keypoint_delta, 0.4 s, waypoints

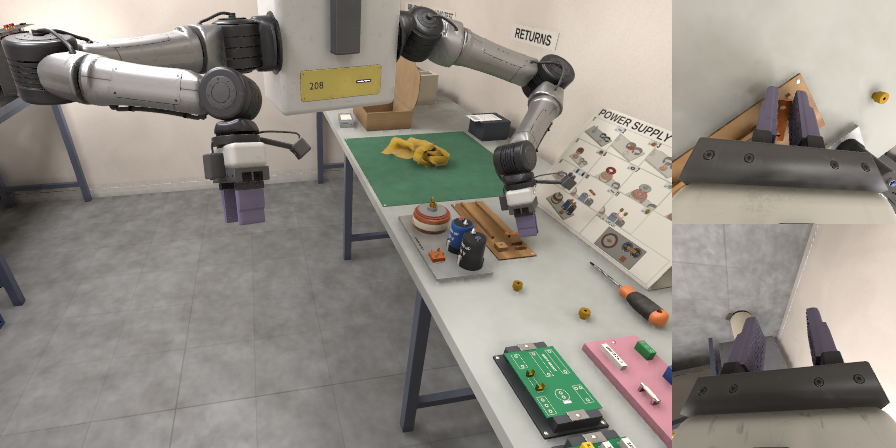R -139 320 552, 7 91 -40, 56 -37 -74, 46. L 455 533 848, 24 89 -40, -49 -24 -84, 16. Base. Camera 1429, 0 52 85, 100 0 0

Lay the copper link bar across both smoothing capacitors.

R500500500 L443432453471520537482506511 B500500500
